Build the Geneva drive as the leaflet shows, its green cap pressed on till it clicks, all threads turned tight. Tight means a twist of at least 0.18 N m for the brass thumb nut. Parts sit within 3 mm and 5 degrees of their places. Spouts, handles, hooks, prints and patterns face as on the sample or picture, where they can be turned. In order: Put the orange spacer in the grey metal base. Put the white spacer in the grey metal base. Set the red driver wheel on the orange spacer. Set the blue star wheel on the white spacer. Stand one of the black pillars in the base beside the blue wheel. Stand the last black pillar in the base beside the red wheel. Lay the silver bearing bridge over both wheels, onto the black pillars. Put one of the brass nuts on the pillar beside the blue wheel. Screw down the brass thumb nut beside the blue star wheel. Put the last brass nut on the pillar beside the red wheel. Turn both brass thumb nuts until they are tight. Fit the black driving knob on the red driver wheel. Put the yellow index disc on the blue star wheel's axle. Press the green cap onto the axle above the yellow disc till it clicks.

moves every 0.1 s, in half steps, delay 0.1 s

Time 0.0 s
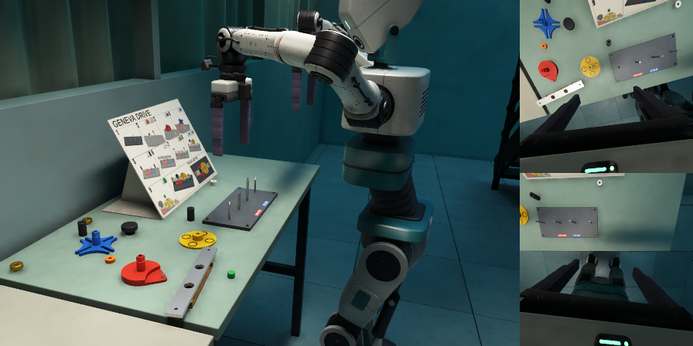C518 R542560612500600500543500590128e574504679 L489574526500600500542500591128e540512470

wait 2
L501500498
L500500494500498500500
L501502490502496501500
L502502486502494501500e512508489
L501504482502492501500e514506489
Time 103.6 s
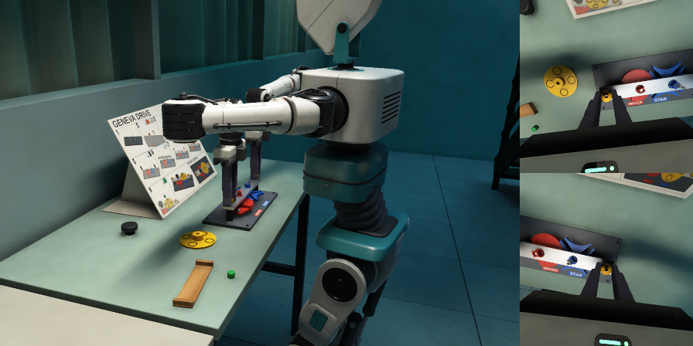C518 R504619603500600500543500590025e546543665 L487619545500600500550500587025e468545472

R500500500500616500500 L500500500500612500500
R500500500502618499500 L500500500500610500500
R500500500502618499500 L500500500500610500500
R499500498502616499500e499492498 L500500500500612500500e498492501
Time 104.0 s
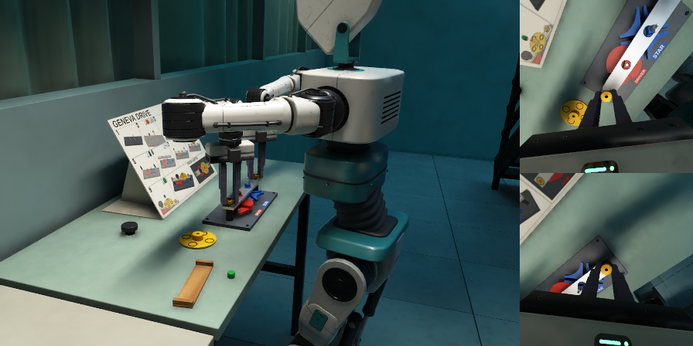C518 R504619603500600500594500533025e546544665 L487619545500600500595500530025e468545472

R499500498502616499500 L500500500500612500500
R499500498502616499500 L499500498500612500500
R499500498500616500500 L499500498500612500500
R499500498500618500500 L499500498500612500500
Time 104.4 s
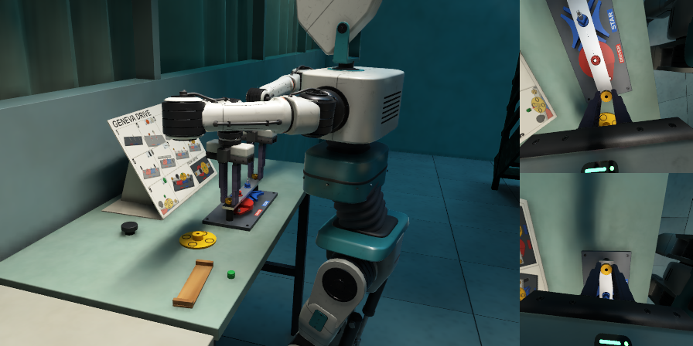C518 R504619603500600500585500448025e546543665 L487619545500600500585500448025e468544472

R497500499500618500500 L499500498500612500500e500492500
R497500499500616500500 L499502498500612500500
R497500499502616499500 L499502498500612500500
R497500499500616500500 L499502498500610500500
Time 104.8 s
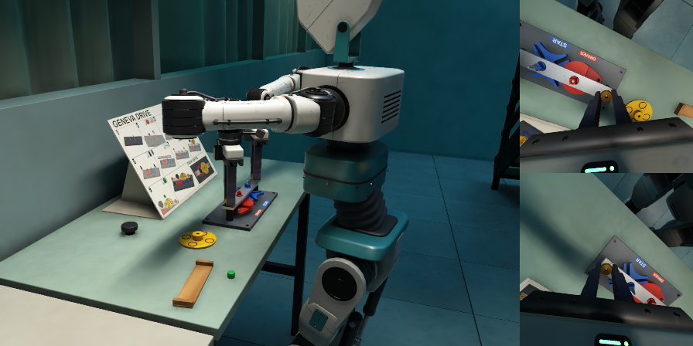C518 R505619603500600500502500400025e546543665 L487619545500600500506500400025e468543473

R498500501501616502500e498496497 L499502498500610500500
R498500501503618501500 L500502500500612500500e499494503
R498500501500618500500 L500502500500612500500
R498500501500616500500 L500502500500612500500
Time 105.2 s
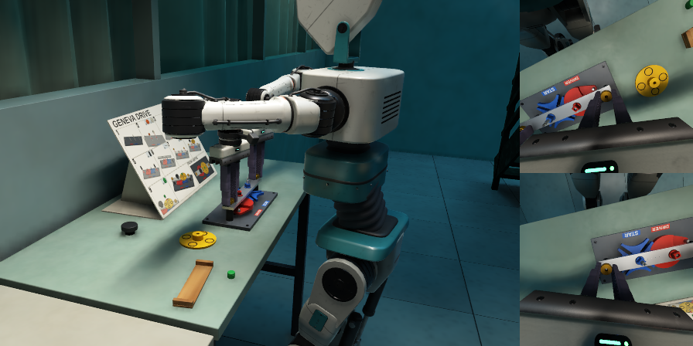C518 R504619603500600499423500436025e546543665 L487619545500600500429500429025e468543473

R498500501502614499510 L500502500500610500511
R498500501502604499500 L500502500500598500500
R498500501502576499500 L500502500500572500500e500494500
R498500501502500499500 L498500501500498500500
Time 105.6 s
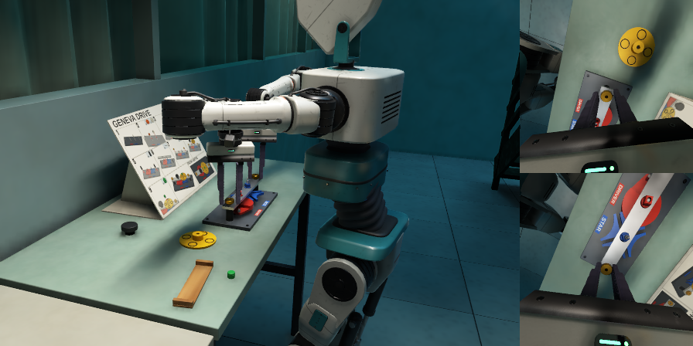C518 R504619603500600500400500500027e546543665 L487620545500600500401500488036e468543473

R500500500500424500500e499492498 L498498501500424500500
R502500499500390500500 L500500500500390500500
R503500501500386500500 L500500500500384500500
R500500500500384500500 L500500500500384500500e500498500
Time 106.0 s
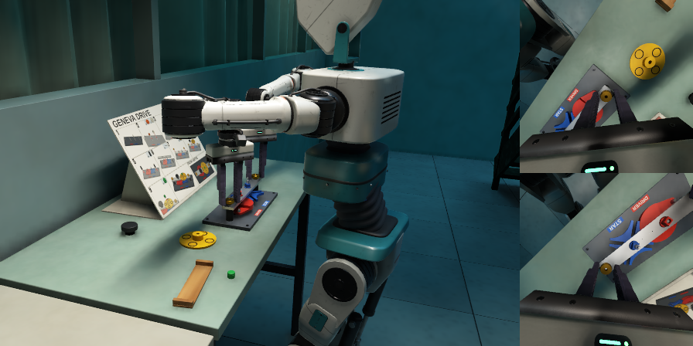C518 R504619603500600500415500448035e545542665 L487620545500600500422500438036e468543473

R500500500500384500500 L500500500500382500500
R500500500502384499500 L500500500500382500500
R500500500502384499500 L500500500500384500500
R500500500499386498500 L500500500500384500500e501496502
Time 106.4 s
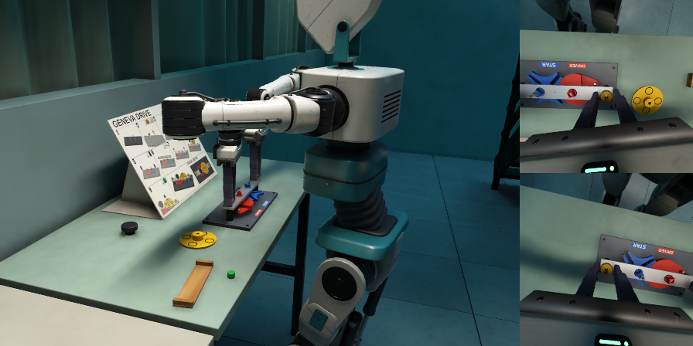C518 R504619603500600501486501401035e545542665 L487620545501600500499500400036e468544473

R500500500499386498500 L500500500500384500500
R500500500500384500500 L500500500500384500500
R500500500500384500500 L502500499500384500500
R500500500499384498500 L500500500500384500500
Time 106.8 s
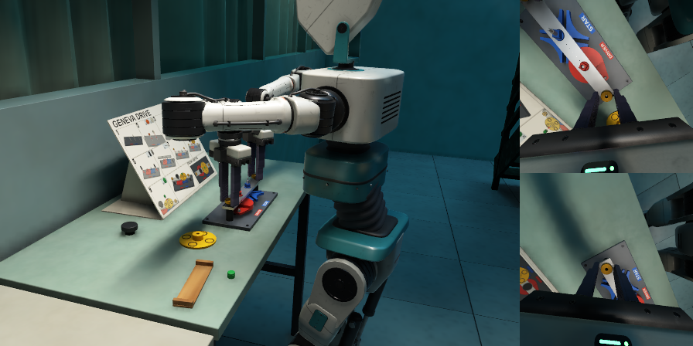C518 R504619603500600501568501426035e545543665 L487620545500600500577500436036e468544472

R500500500499384498500e502498503 L498500501500384500500e501498497
R500500500499386498500 L500500500500384500500
R500500500500386500500 L500500500500384500500
R500500500500384500500 L500500500499384498500
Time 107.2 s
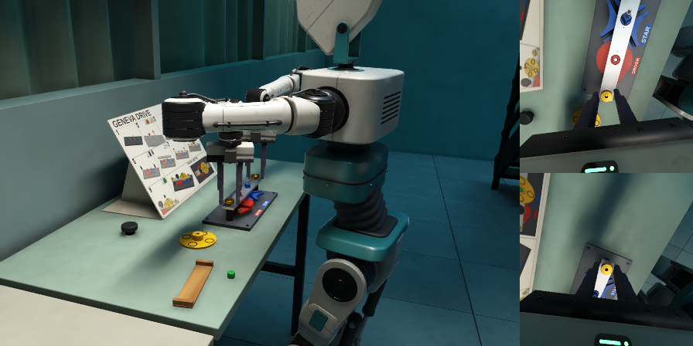C518 R504619603500600500600500505035e545543665 L487620545500600500598500520036e468544472

R500500500500384500500 L500500500499384498500e499498503
R500500500499384498500 L500500500500384500500
R500500500499384498500e500496500 L500500500500384500500
R500500500500386500500 L500500500500384500500
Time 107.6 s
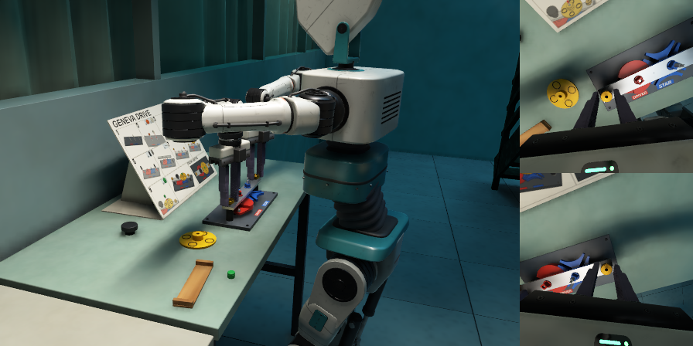C518 R504619603500600500550500587035e546543665 L487620545500600500537500593036e468545472

R500498500500386500500 L500500500500384500500
R500500500500384500500 L500500500500384500500e501500502
R500500500500386500465 L500500500500386500464
R500500500500398500500 L500500500501396502500
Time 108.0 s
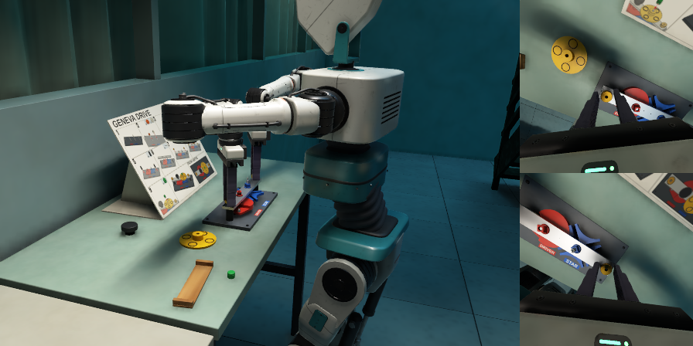C518 R504619603500600500475500597035e546543665 L487620545500600500461500592036e468545473

R500500500500426500500 L500500500500424500500
R500500500502502499500 L500500500500500500500
R500500500502576499500e499494498 L500500500500576500500e499494498
R500500500500610500500 L500500500500610500500
